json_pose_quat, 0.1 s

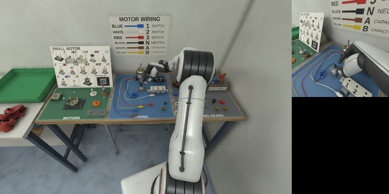R 735 -128 85, 1 60 -80, 100 3 3, 5, tips 21 48 177, 22 86 179, 9 62 102, -14 58 93, -31 56 83. Base. Camera 18 127 717, 64 -24 -73, -35 -94 0
{"arm": {"position": [0.735, -0.128, 0.085], "rotation": [0.219, -0.658, -0.682, -0.233], "gripper": 0.005, "thumb": [0.021, 0.048, 0.177], "index": [0.022, 0.086, 0.179], "middle": [0.009, 0.062, 0.102], "ring": [-0.014, 0.058, 0.093], "little": [-0.031, 0.056, 0.083]}, "base": [0.000, 0.000, 0.000]}

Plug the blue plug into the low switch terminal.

{"arm": {"position": [0.722, -0.128, 0.109], "rotation": [0.171, -0.684, -0.687, -0.176], "index": [0.022, 0.086, 0.178], "middle": [0.009, 0.062, 0.105], "ring": [-0.014, 0.057, 0.093], "little": [-0.030, 0.056, 0.084]}}
